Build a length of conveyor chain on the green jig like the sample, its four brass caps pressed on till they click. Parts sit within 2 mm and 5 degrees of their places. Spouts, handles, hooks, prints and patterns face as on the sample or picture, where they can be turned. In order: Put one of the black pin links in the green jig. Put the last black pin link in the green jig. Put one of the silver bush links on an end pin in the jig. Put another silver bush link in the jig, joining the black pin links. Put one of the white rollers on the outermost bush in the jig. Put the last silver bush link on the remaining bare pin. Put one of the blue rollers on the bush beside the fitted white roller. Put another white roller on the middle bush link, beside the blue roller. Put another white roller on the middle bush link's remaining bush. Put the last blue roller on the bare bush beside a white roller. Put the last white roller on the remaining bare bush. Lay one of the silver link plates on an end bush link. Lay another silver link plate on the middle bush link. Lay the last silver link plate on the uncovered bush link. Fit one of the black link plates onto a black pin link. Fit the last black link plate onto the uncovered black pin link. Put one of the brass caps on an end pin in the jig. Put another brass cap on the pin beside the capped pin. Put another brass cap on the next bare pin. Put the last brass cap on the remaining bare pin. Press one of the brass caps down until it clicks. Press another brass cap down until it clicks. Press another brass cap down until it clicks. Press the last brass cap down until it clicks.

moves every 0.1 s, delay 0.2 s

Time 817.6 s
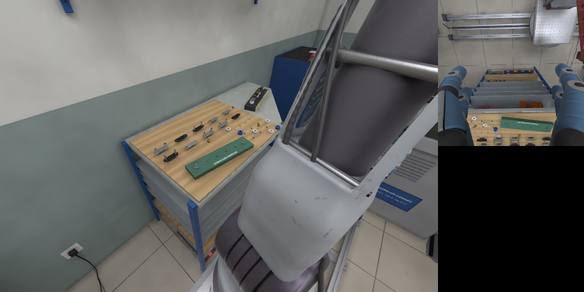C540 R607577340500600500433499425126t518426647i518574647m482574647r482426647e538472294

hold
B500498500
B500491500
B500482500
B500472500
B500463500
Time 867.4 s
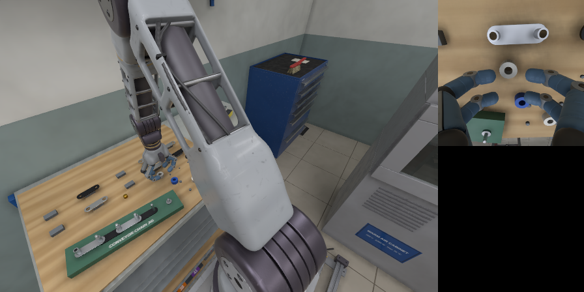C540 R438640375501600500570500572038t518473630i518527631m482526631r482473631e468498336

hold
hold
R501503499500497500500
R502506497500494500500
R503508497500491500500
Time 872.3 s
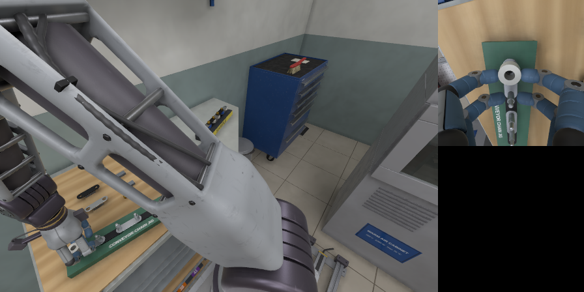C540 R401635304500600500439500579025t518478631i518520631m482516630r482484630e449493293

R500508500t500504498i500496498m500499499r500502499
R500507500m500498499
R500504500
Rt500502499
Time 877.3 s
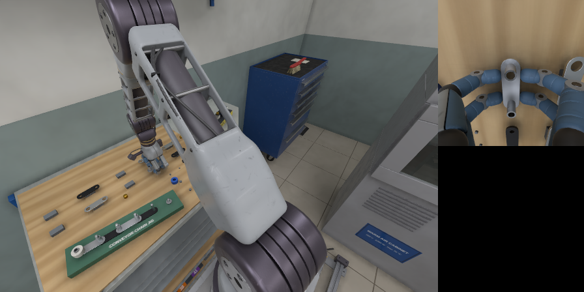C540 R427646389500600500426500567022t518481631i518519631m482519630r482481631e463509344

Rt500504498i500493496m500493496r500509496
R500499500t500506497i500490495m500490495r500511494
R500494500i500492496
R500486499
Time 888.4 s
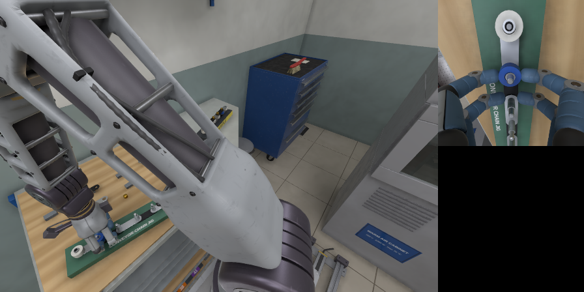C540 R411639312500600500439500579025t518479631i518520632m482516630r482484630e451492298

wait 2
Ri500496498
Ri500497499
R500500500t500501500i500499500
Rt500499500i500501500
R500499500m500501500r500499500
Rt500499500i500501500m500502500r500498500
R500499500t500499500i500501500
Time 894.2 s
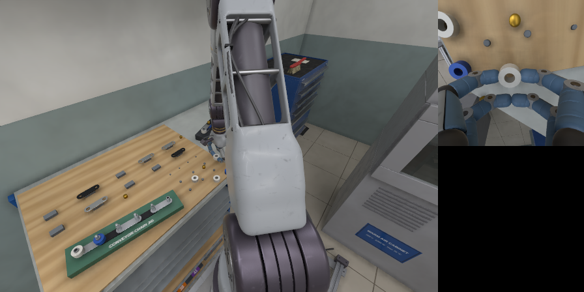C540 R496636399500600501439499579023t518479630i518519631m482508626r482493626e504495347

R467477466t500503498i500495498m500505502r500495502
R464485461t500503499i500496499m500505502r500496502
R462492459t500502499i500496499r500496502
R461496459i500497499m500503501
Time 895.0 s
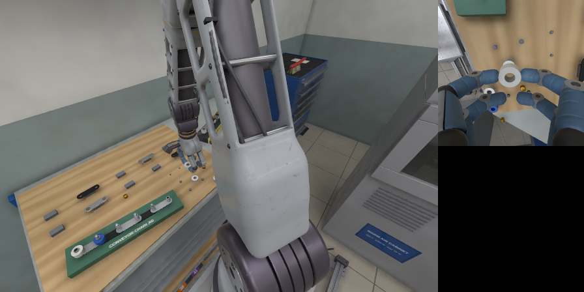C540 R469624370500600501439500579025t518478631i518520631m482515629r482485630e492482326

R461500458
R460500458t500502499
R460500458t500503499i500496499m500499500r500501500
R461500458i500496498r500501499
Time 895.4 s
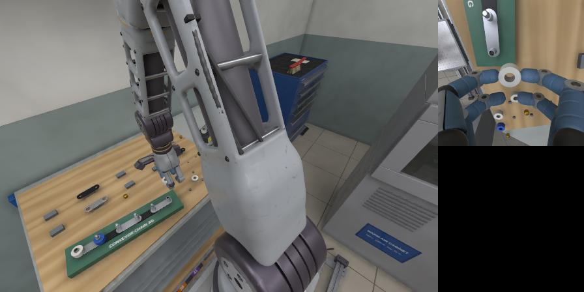C540 R452624352501600501439499579025t518478631i518520631m482516630r482484630e484481317

R461501458t500503498i500495498r500502499
R461503459
R462505460t500503499
R465507462499500501500i500496498
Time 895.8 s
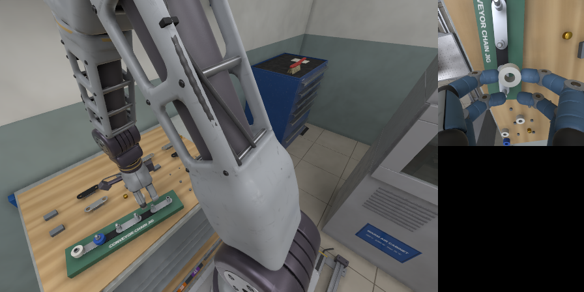C540 R433625332501600501439499579025t518479630i518519631m482515630r482485630e472481305

R475511473
R486513485r500499500
R494509495t500502499
Ri500497499m500501500
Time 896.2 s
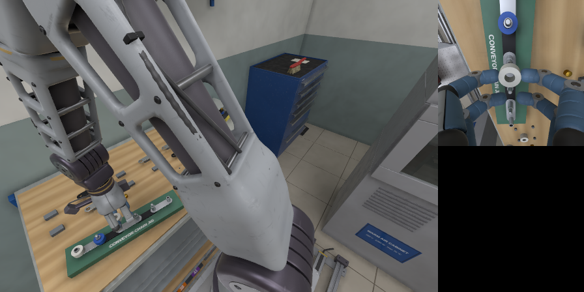C540 R423628321500600501439500579025t518479631i518519631m482515630r482486629e465483301

hold
Rr500499500
hold
R501502500i500496499m500499500
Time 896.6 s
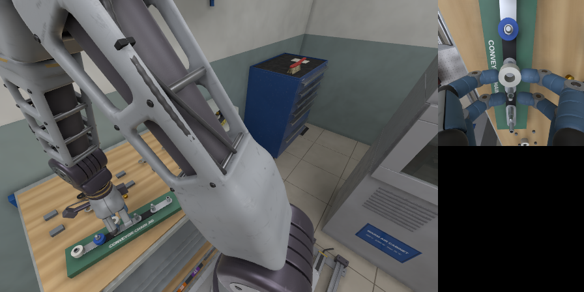C540 R422630320500600500439500579025t518478631i518520631m482516630r482484630e463485301

R501504500t500503499r500501500
R500509500i500495498m500498499
R500512500r500502500
R500511500r500501500
R500508500i500496498m500501500
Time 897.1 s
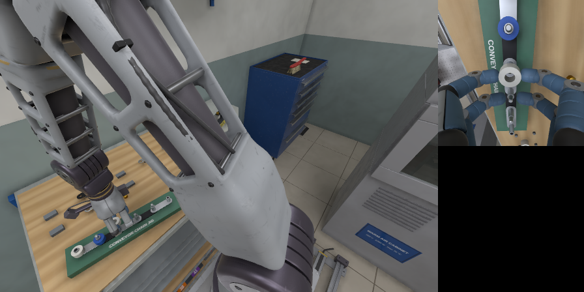C540 R422632320500600500439500579025t518479631i518520632m482515630r482485630e462486302

R500508500t500502499r500499500
R500508500i500497499
R500508500m500501501
R500508500
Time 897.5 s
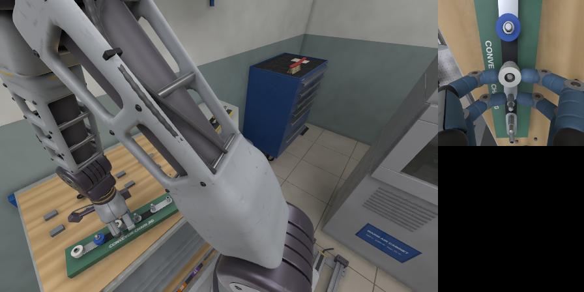C540 R422636320500600500439500579025t518478631i518519631m482515629r482486630e458488303

R500507500
R500504500
R500502500
hold
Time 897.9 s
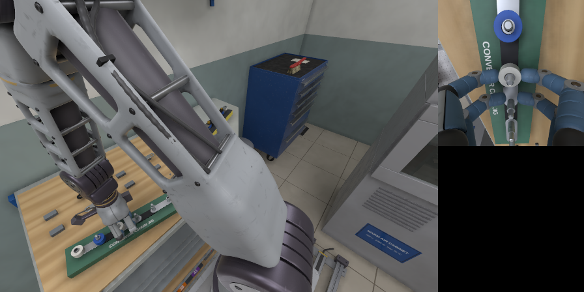C540 R422640320500600500439500579025t518478631i518520631m482516630r482485630e456491304

hold
R500500500
R500499500t500501500i500499500
Rt500499500i500501500
Rm500501500r500499500
R500499500t500499500i500501500m500502500r500498500
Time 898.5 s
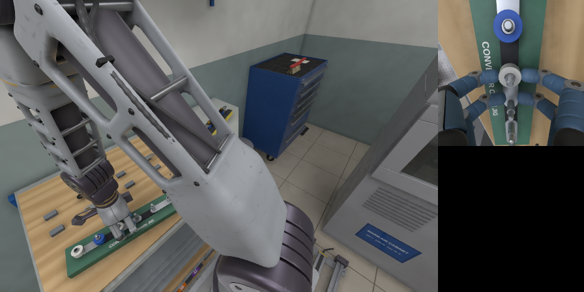C540 R422640320500600500439500579026t518478631i518520632m482516630r482485630e456490304

R500497500t500499500i500501500
R500490500t500497500i500503500m500504500r500496500
R501484501500501500500t500494499i500506499m500508500r500491500
R509482509499503500500m500509500r500491500
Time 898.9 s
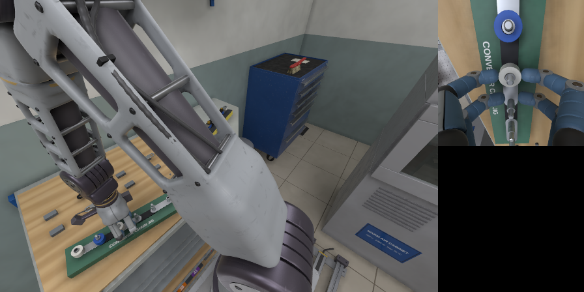C540 R422639320500600500439500579029t518477631i518521632m482518630r482483630e456490304

R518485518499506500500t500498500r500493501
R529489528500508500500
R536493535500509500500
R539496540500510500500t500501500
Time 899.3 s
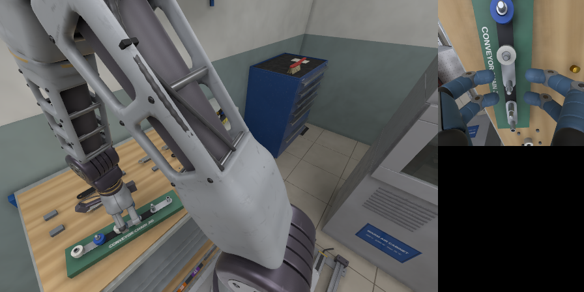C540 R429631327500600500445500583039t518472631i518527631m482527630r482474630e466485306

R540499539500511499500
R540500539501511499500
R540500539501510499500
R539500539501510499500
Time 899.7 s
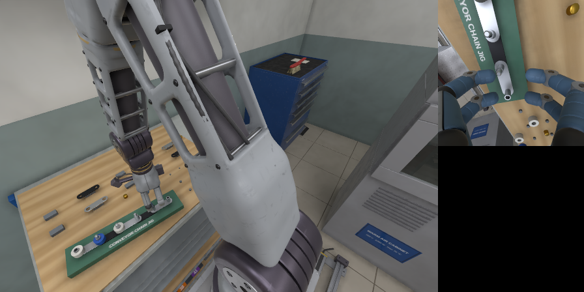C540 R444630341500600499457501590038t518473631i518527631m482527630r482474631e473483313

R539501539500510500500
R539504539500510500500
R539508538501510499500
R535514535501510499500
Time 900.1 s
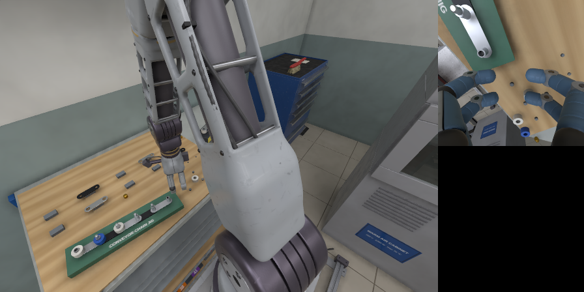C540 R461631358499600499470500596038t518473631i518527631m482527630r482474631e483483322

R530518530501509499500
R520520520500507499500
R510519510500505500500
R503512504
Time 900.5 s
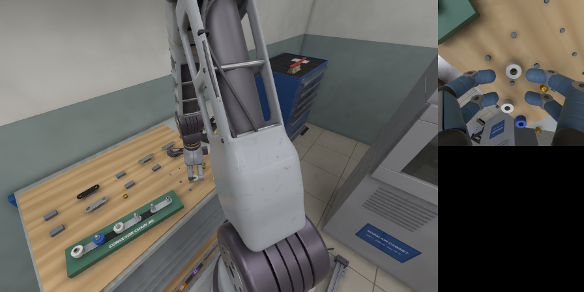C540 R475637372500600500484500599038t518473631i518527631m482527630r482474631e490488334

hold
hold
R501508498
R501515497t500502500i500498500m500499500r500502500
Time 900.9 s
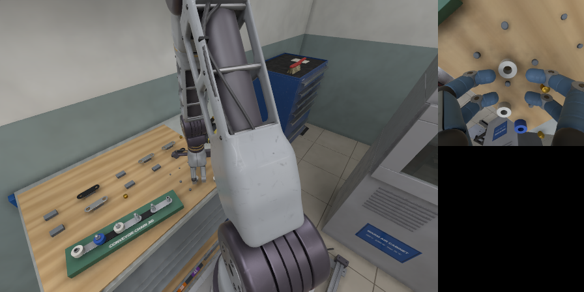C540 R476641373500600500487500599038t518473631i518527631m482527630r482474631e490492340

R501516498t500505500i500495500m500495500r500505500
R500512499501500500500i500495500
R500507500t500504500i500495500m500495500r500505500
Ri500495500m500495500r500505500
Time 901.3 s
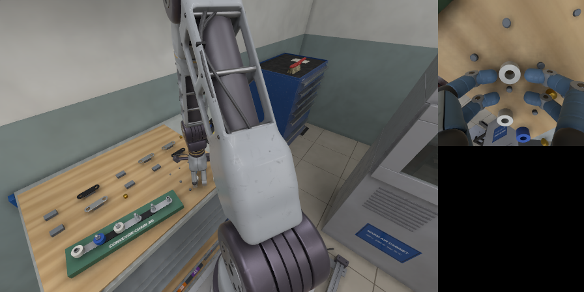C540 R477647373500600500487500599031t518477631i518524631m482524630r482477631e488495344

R500500500t500502500i500496500m500495500
Rt500498500i500499499m500500501r500501500
Rt500501498i500495497m500497498r500504498
Rt500504497i500490495m500493496r500508496
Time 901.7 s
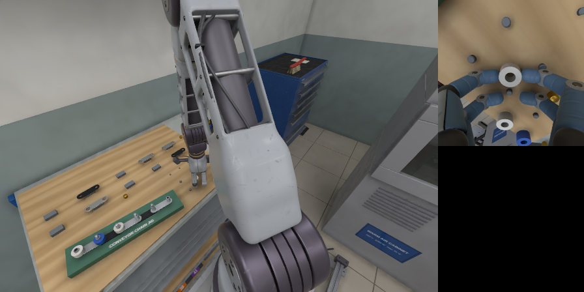C540 R477647373500600500487500599026t518478631i518521631m482519630r482481631e488496344

R500499500t500508496i500488494m500489494r500511494
R500493500t500507497i500490496m500492496r500508496
R499483499500498500500t500510497i500488496m500493498r500507498
R495470495500495500500t500509497r500503500
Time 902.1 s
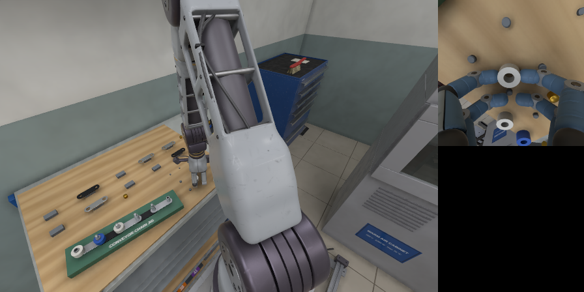C540 R477647373500600500487500599024t518478629i518518629m482512626r482490626e488496344

R489460490500491500500t500507498i500490497m500500502r500500502
R481461481500490500500t500505498i500492497m500503503r500497503
R473468472499489500500t500504499i500493498m500505503r500495503
R467478466499489500500t500503498i500494498m500505502r500495502
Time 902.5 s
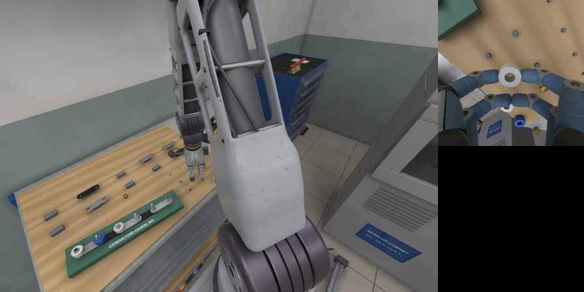C540 R473633370500600501478499598023t518479631i518519631m482508626r482493626e490488334

R463486463500489500500t500502499i500495499m500505502r500495502
R461493461500489500500i500496498
R461497460500489500500t500502499m500503501r500497501
R461500460499488500500i500497499
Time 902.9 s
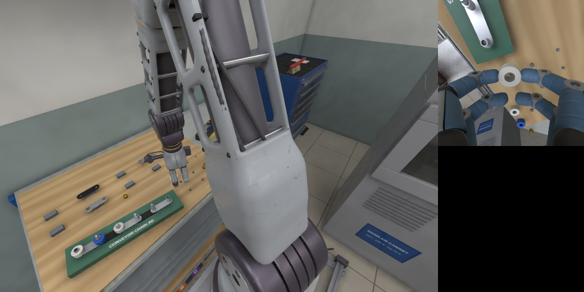C540 R457625353500600501461499592025t518478631i518519631m482514629r482487629e485480316

R461502460499488500500t500502499m500502501
R462505461499489501500r500499500
R465508464499490501500
R475512475499493501500m500501500
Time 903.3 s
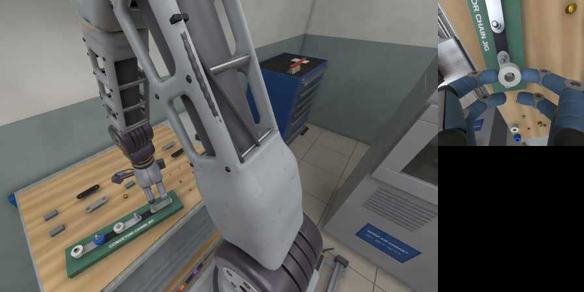C540 R441626336501600501446500584025t518478631i518519632m482516630r482485630e476480308

R486513486500495500500
R495508495
Rt500503499i500496498m500499499r500501500
Ri500495498m500498499
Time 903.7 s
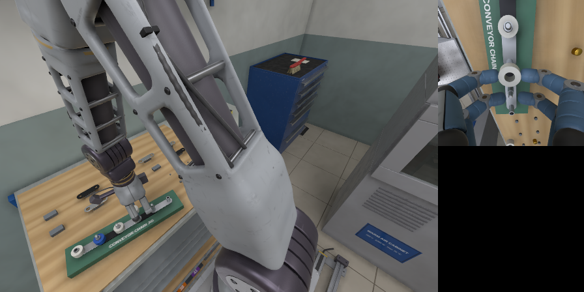C540 R433630329501600501439500579025t518478631i518519632m482517630r482485630e469483306

R500501500r500502499
Rt500503499
R500502500499500501500
R501504500
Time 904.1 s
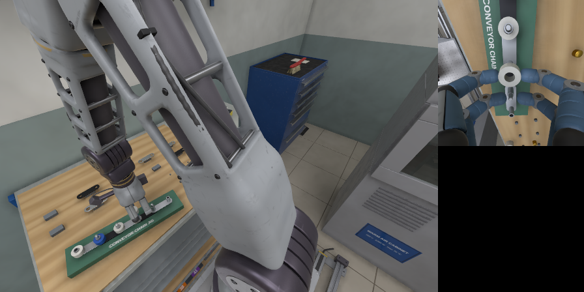C540 R433630329500600501439500579025t518478631i518519631m482516629r482486629e468483306

R501509500i500496498r500499500
R500512500r500499501
R500511500t500502499m500501500
R500508500r500499501
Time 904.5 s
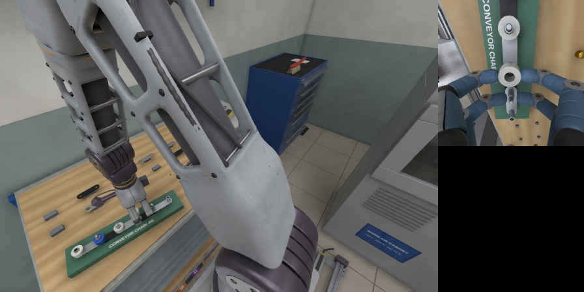C540 R433634329500600500439500579025t518478631i518519631m482516629r482486629e466485308

R500507500
R500508500i500497499m500501501
R500508500
R500509500
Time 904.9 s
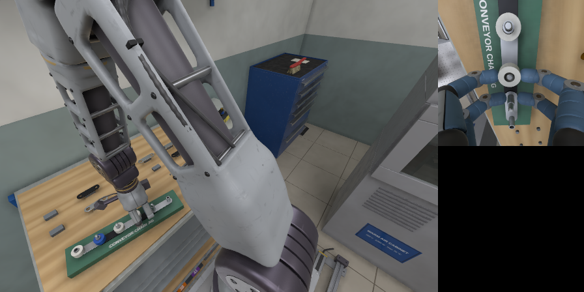C540 R433637329500600500439500579025t518478631i518519631m482516629r482485630e464487310

R500507500m500499500
R500504500i500496498
hold
R500501500
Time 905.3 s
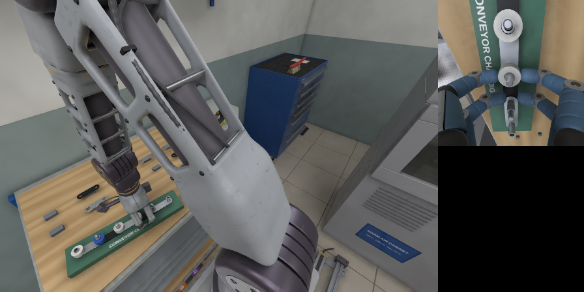C540 R433640329500600500439500579025t518478631i518519631m482517630r482485630e462489311

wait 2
R500500500i500497499
R500499500t500501500i500499500
Rt500499500i500501500
Rm500501500r500499500
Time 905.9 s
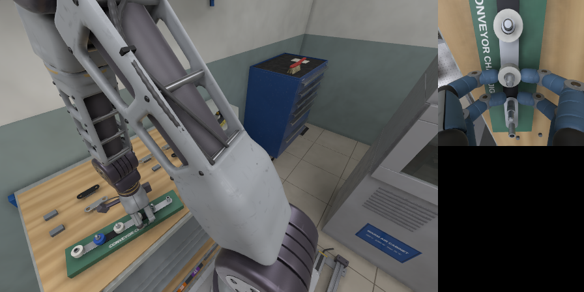C540 R433640329499600500439500579025t518478631i518519631m482516630r482485630e461489311

R500499500t500499500m500502500r500498500
R501497500t500499500i500501500
R503492502t500496500i500503500m500504500r500496500
R507488506t500494499i500507499m500509500r500491500
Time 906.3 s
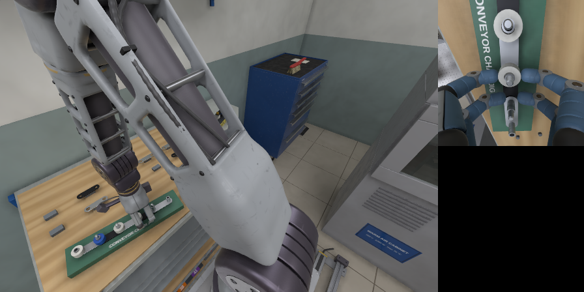C540 R433639329499600500439500579028t518477631i518520631m482517630r482484630e462489311

R519487515t500496499r500490500
R532490524t500499500
R541493530
R544496532
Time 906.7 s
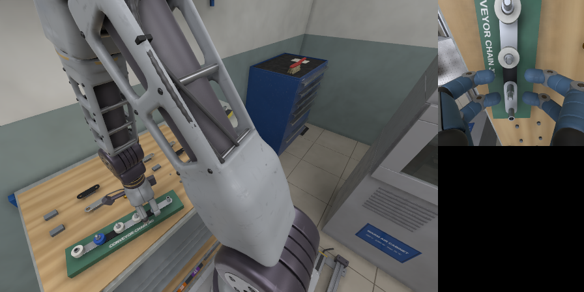C540 R439635333499600500439500579039t518472630i518526630m482525630r482476630e467486311

R545498532501500499500t500501500m500501500
R545499533r500500501
R545500533
R545500533
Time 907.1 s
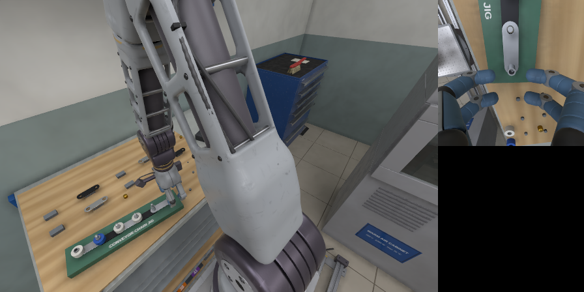C540 R458633346499600500439500579039t518473631i518528630m482526630r482473630e479483319

R544500533
R544500533
R544501532i500499500
R544501532
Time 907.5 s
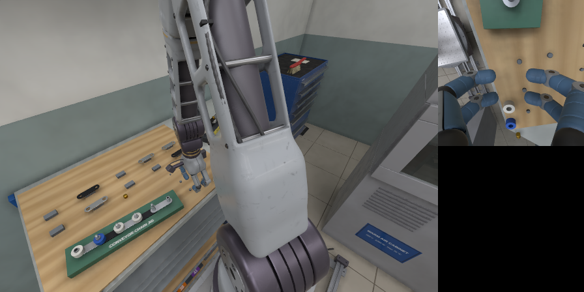C540 R477633360499600500439500579038t518473631i518528630m482527630r482473631e490483327

R545502532
R544504533
R543509532
R539513529
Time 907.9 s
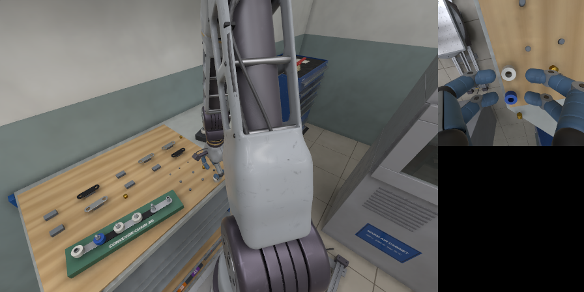C540 R496634374499600500439500579038t518473631i518527630m482527630r482473631e502485334

R528516520
R515516511
R506510504
hold
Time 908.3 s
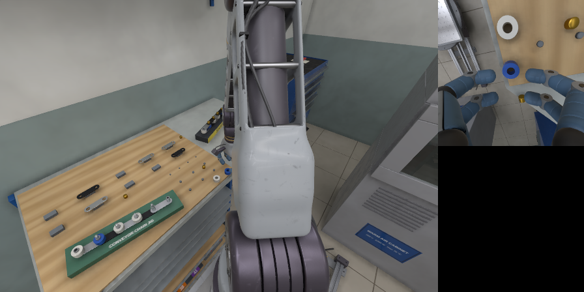C540 R510639384499600500439500579037t518473631i518527630m482527630r482473631e512491344

hold
hold
R499507501
R498515501t500502500i500499500m500499500r500502499
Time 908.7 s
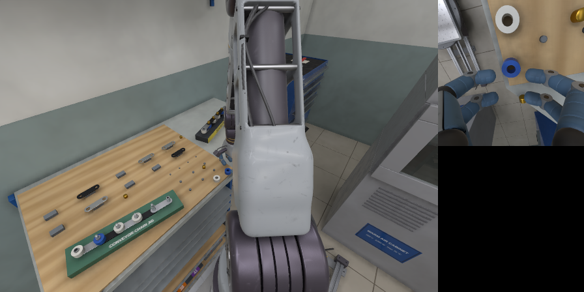C540 R511641385499600500439500579037t518473631i518527630m482527630r482473631e512493346

R498517501t500505500i500495500m500495500r500505499
R499512500r500505500
R500507500i500495500r500505500
Rt500502500i500495500m500496500r500505500
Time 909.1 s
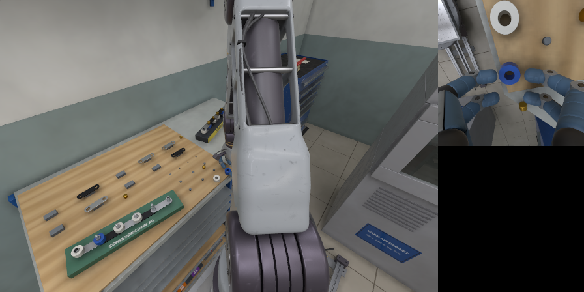C540 R510646385500600500439500579032t518476631i518524630m482525630r482476630e512496350

Rt500502500m500496500r500504500
Rt500498500i500499500m500500501r500501500
Rt500501498i500496498m500497498r500504498
Rt500505497i500491496m500492496r500508496
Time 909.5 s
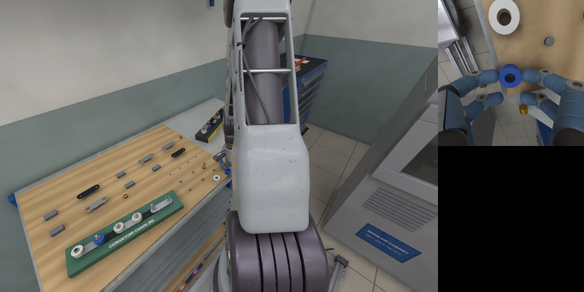C540 R510648385500600500439500579026t518478631i518520631m482520630r482481630e512497351

R500499500t500508496i500489494m500489494r500511494
R500493500i500490495m500492496r500508496
R499484499t500509497i500487495m500493498r500507498
R495472497m500496500
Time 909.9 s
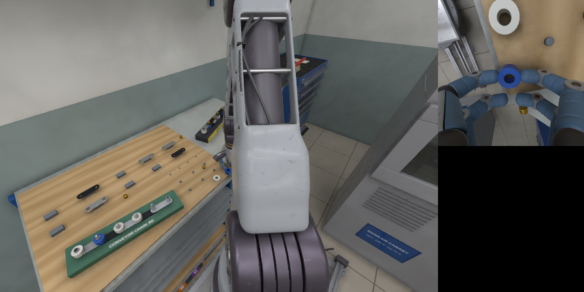C541 R510646385500600500439500579024t518479629i518518629m482511625r482491625e512496350

R489463492t500508498i500489497m500499502r500501502
R481463486t500506498i500492497m500503502r500497502
R473469480t500504499i500493498m500505503r500495503
R465477475i500495498m500505502r500494502
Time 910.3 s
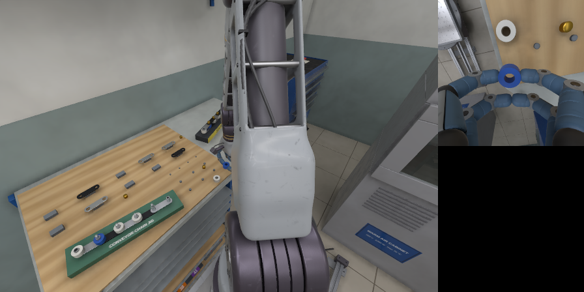C540 R507634383500600500439499579023t518479631i518519630m482508626r482493626e511490342

R460484470t500503498i500496498m500505502r500495502
R457491468r500496502
R456495468t500502499i500496499m500503502
R455498468i500497499r500498501
